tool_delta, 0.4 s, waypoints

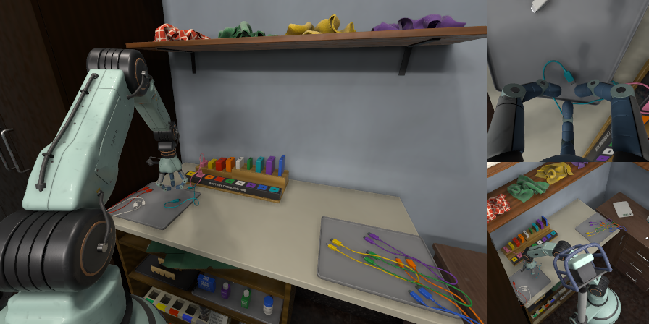R -300 478 820, 0 100 0, 64 0 77, 23, tips 0 -20 132, 17 10 133, -17 10 133. Base. Camera 551, 0 40 92, 100 0 0

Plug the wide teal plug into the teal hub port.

R500497506500500500500t500500500i500500500m500500500 B500500500
